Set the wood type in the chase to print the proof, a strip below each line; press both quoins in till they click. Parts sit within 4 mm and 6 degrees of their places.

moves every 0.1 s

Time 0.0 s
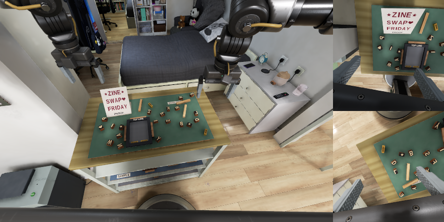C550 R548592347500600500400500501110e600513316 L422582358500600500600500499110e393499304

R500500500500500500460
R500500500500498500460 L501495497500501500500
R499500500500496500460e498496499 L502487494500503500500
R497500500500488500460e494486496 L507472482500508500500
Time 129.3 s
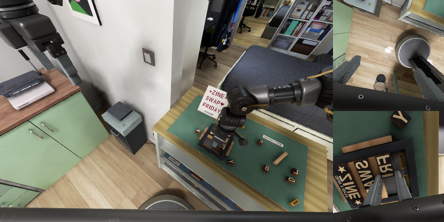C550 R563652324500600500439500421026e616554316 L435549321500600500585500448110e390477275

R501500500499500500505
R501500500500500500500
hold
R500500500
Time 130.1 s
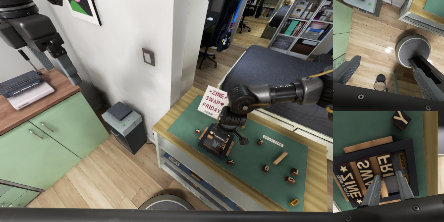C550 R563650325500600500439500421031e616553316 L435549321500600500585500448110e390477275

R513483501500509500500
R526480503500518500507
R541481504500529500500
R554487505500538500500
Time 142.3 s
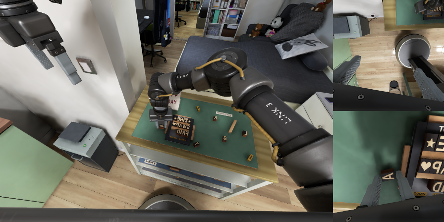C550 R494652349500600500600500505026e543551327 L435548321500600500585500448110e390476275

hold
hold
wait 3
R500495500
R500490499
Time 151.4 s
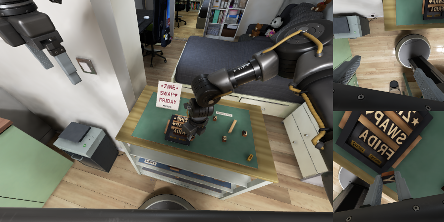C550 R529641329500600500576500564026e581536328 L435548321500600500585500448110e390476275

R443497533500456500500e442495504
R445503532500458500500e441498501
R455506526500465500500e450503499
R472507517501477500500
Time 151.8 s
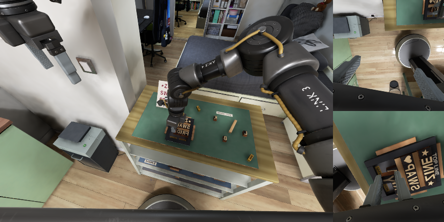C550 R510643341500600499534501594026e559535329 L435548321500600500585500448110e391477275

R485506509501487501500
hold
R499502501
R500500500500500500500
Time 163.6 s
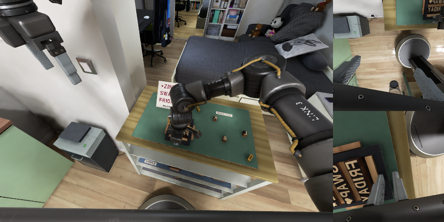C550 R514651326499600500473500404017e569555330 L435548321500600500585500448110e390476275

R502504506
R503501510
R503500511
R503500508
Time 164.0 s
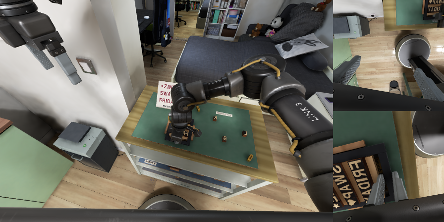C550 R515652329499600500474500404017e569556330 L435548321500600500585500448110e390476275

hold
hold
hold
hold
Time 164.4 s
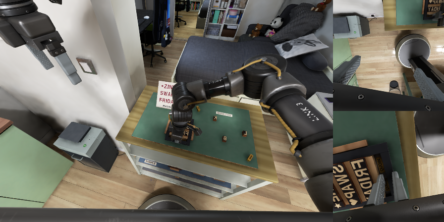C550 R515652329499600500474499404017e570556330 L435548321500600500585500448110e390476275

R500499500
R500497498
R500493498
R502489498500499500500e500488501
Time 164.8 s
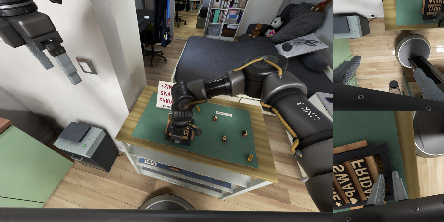C550 R515650329499600500474500404017e570555330 L435548321500600500585500448110e390476275

R510482497500496500500
R522477494500493500506
R539478490500487500500
R555484485500481500500
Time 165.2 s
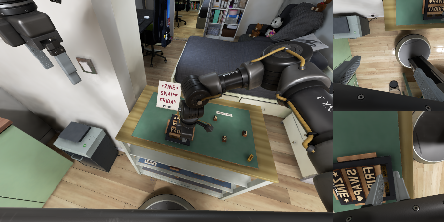C550 R523642327499600500483500401021e578547329 L435548321500600500585500448110e391476275

R566491483500477500500
R571497481500475500500e567492480
R573499481499475499500e570494474
R572500481499475499500e569496468
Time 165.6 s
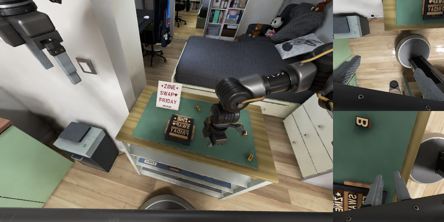C550 R554640319499600500520500402023e604543322 L435548321500600500585500448110e390476275

R573500481500474500500e570499459
R572500481500474500500e569499452
R572503480500475500500e565502445
R569505481500476499500
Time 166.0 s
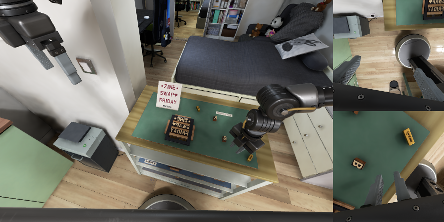C550 R582641311499600500552500415023e632544303 L435548321500600500585500448110e390476275

R560509484500479500500
R548513487500482499500
R532514492500488499500
R516511496500494499500
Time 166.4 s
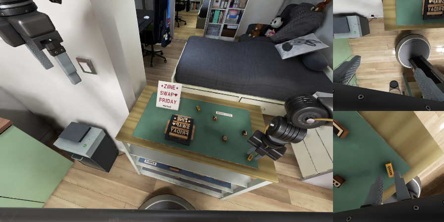C550 R599645307500600500569500428023e647547285 L435548321500600500585500448110e390476275

R505507499
R501503500
hold
hold
R499502500
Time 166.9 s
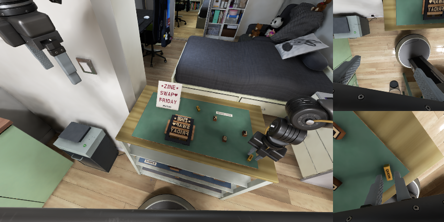C550 R600647307500600500569500428023e648548284 L435548321500600500585500448110e390476275

R499506500
R499510500
R500512500
R500510500
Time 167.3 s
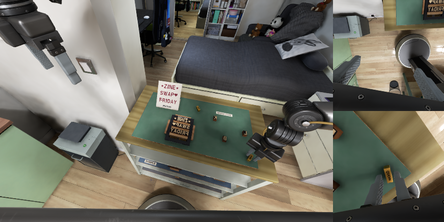C550 R600650307500600500569500428023e648550285 L435548321500600500585500448110e390476275

R500506500
hold
hold
R500500500
R500500500500500500477
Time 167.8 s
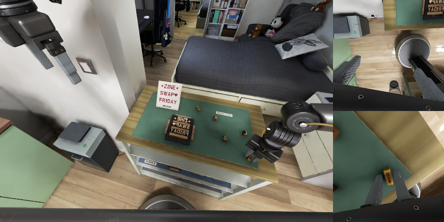C550 R600652307500600500569500428023e647551285 L435548321500600500585500448110e390476275

hold
hold
hold
hold
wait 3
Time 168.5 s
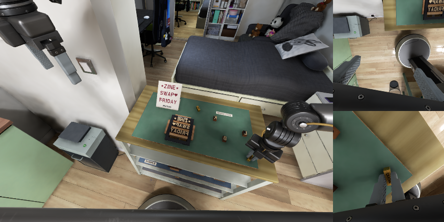C550 R600652307500600500569500428011e647551285 L435548321500600500585500448110e390476275

R500495500
R499489500500499500500
R496480501500497500500
R490475503500492500500e496484506
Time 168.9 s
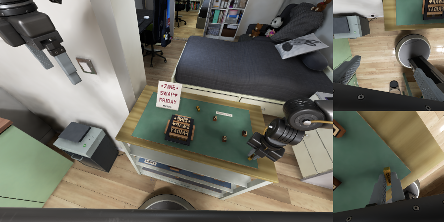C550 R599648307500600500570500429011e647549285 L435548321500600500585500448110e390476275

R475475508500481500500e486481522
R460481512500469500500e473484538
R444488517500457500500e455489554
R434495521500450500500e445494559
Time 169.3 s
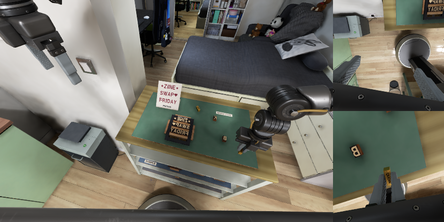C550 R585640311500600500592500461011e637543298 L435548321500600500585500448110e390476275

R429498522500446500500e435498558
R428500521500445501500e431498551
R428500521500445501500
R429500521500445501500
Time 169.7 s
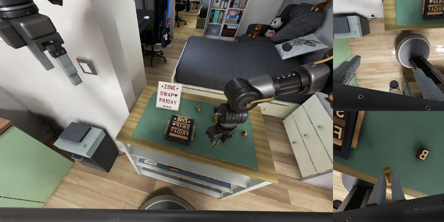C550 R554641321500600499591500543011e610543319 L435549321500600500585500448110e390477275

R430501521500445501500
R431501521500446501500
R440505518501453501500
R452509514501463501500e450502509
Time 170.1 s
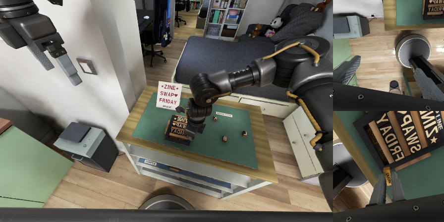C550 R530641327500600499548501588011e584544328 L435549321500600500585500448110e390477275

R469510509501476501500e467502505
R484508505500487500500e480505502
R496505502500495500500e496503501
Re499503500
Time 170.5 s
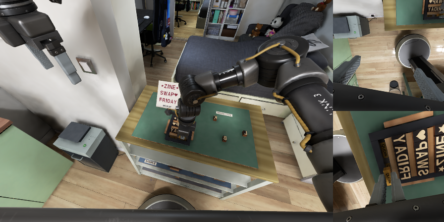C550 R522644330500600499526501596011e574545330 L435548321500600500585500448110e390476275

hold
hold
hold
R500501500
R500503499
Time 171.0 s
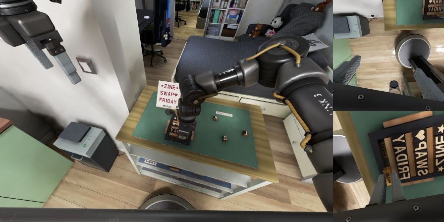C550 R522644330500600500526501596011e575544330 L435548321500600500585500448110e390476275

R500505499
R500506499
R500506499
R500506499
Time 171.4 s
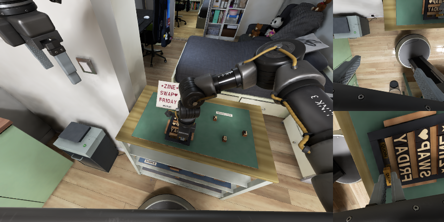C550 R522647330500600499526501596011e574546330 L435548321500600500585500448110e390476275

R500505500
R501504502
R501503502
R500504501
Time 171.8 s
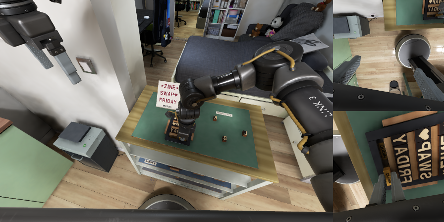C550 R522648330500600499527501596011e574548330 L435548321500600500585500448110e390476275

R500504500
R500504499
R500503499
hold
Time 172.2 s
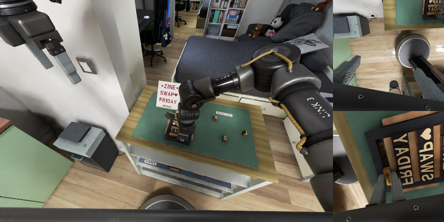C550 R522650330500600500527500596011e574549330 L435548321500600500585500448110e390476275

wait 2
R500502500
R500504500
R500506500
R500507500
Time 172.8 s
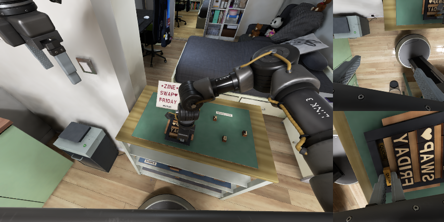C550 R522651330500600500526500596011e574550330 L435548321500600500585500448110e390476275

R500508500
R500510500
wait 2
R500512500
R500514500
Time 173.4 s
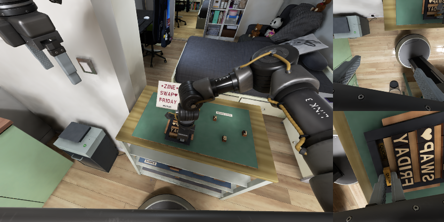C549 R522651331500600500526500596011e574550331 L435548322500600501585500448110e390476276

R500515500
R500516500
hold
hold
hold
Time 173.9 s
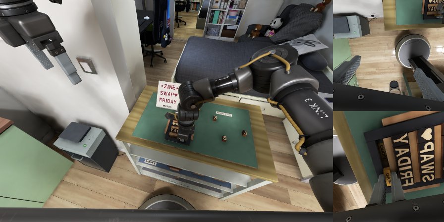C549 R522651331500600501526499596011e574550331 L435548322500600501585500448110e390477276

R500508500
R500501500499500500510
R500499500499500500505
hold
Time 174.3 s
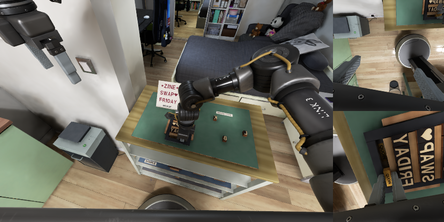C550 R522651330500600500526500596014e574549330 L435548321500600500585500448110e390476275

hold
hold
R500497499
R500495500
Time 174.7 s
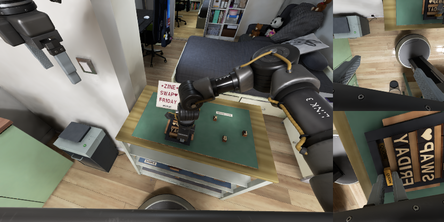C550 R522650330500600500526500596016e574549330 L435548321500600500585500448110e390476275

R500494500
R501495500
R501496500
hold
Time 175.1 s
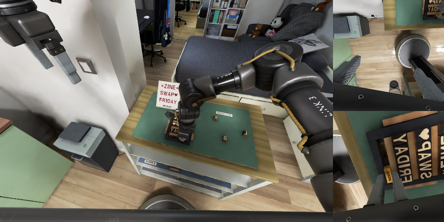C550 R522648330500600500526500596016e574548330 L435548321500600500585500448110e390476275

R500500500
R500501500500500500484
hold
hold
hold
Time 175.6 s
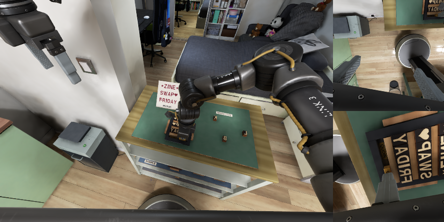C550 R522648330500600499526500596000e574548330 L435548321500600500585500448110e390476275

hold
R500502500
R500505500
R500506500
R500506500
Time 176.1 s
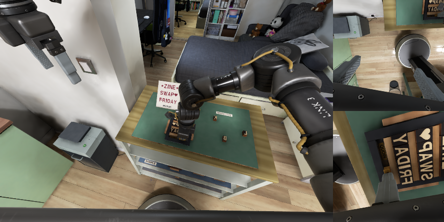C550 R522649330500600500526500596000e574549330 L435548321500600500585500448110e390476275

R500507500
R500509499
R500511499
R500513499
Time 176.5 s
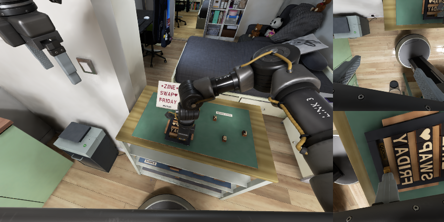C550 R522650331500600500526500596000e574549331 L435548322500600501585500448110e390476276

hold
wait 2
R500515499
R500517499
hold
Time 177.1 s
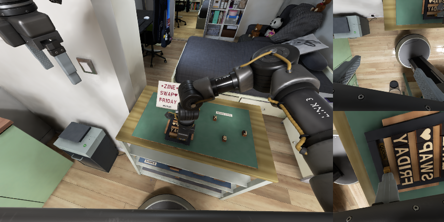C549 R522650331500600500526500596000e574550331 L435548322500600501585500448110e390476276

R500516500
hold
hold
R500509500
R500503500
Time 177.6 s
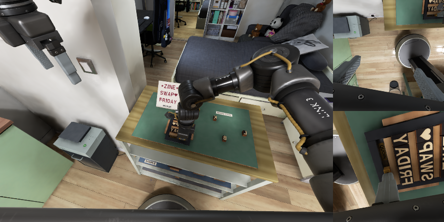C550 R522650331500600500526500596000e574549331 L435548322500600501585500448110e390476276

R500498500
R500494500
R501490502500501501500
R504488506500504500500
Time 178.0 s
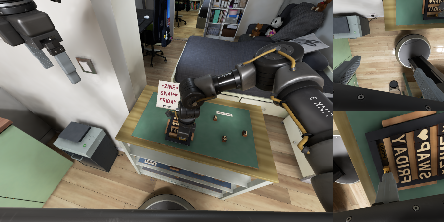C550 R522647331500600499527501596000e575548330 L435548321500600500585500448110e391476275

R510485517500511500500
R516484530500518500524
R524485545500526500500e518489497
R530489554500531500500e517491497
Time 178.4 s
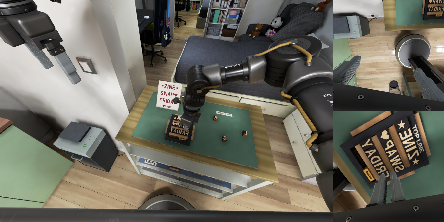C550 R529641344500600499553501585018e580544329 L435548321500600500585500448110e390476275

R533494560500535500500
R534498562500536500500
R533502561500535499500
R532506558501534499500
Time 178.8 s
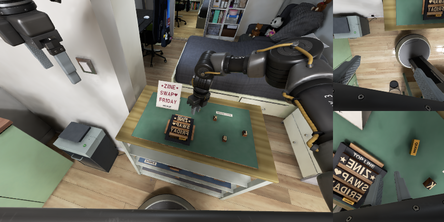C550 R542640368500600499586501551024e582545329 L435548321500600500585500448110e390476275

R526511550501529499500
R521514540501524500500
R513514525501515500500
R507512513501508500500
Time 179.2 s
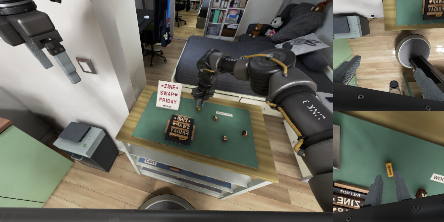C550 R550645382499600499597501525024e574552330 L435548321500600500585500448110e390476275

R502507505
hold
hold
hold
hold
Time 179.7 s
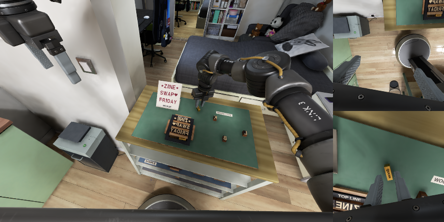C550 R550646383499600500597501523024e573554330 L435548321500600500585500448110e390476275

R500503500
R500506499500501500500
R500511499
R500512499
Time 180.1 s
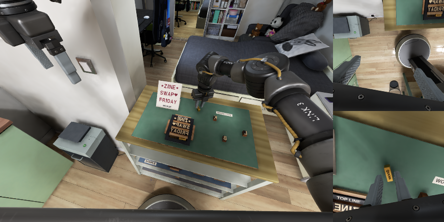C550 R550648383499600500598501522024e572555330 L435548321500600500585500448110e390476275

R500511499
R500506500
R500502500
hold
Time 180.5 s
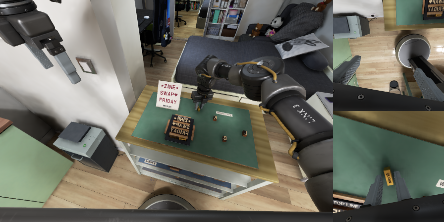C550 R550652383499600500598501522024e571558330 L435548321500600500585500448110e390476275

R500500500500500500476
hold
hold
hold
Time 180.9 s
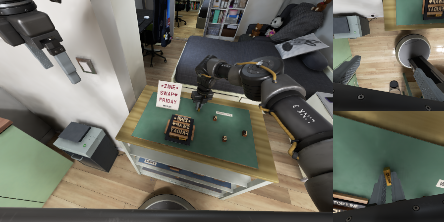C550 R550652383499600500598501522011e571558330 L435548321500600500585500448110e390476275

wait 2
R500495500
R500489499
R498481497500498500500
R495476492500496500500
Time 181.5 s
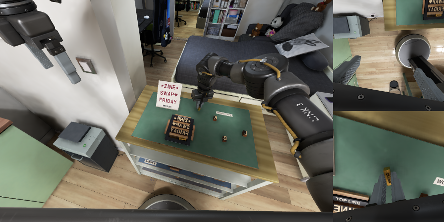C550 R550648382499600500597501523011e573555330 L435548321500600500585500448110e390476275

R486475482500489500500
R476479470500482500500
R465487458500473500500
R459494450499468500500
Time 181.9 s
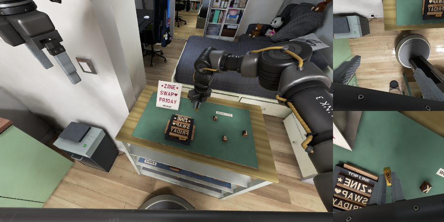C550 R543640374500600501592500539011e579546329 L435548321500600500585500448110e390476275

R455499444499465500500
R454500443499465500500
R453501443500465500500e479492502
R455502445499465500500e472494502
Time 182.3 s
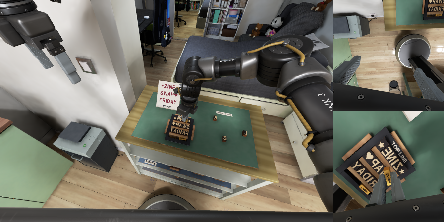C550 R523640350500600500559500581011e574543330 L435548321500600500585500448110e390476275

R462506453499470500500e473499502
R469510462499476500500e474504501
R481510476500485500500
R490509487500493500500
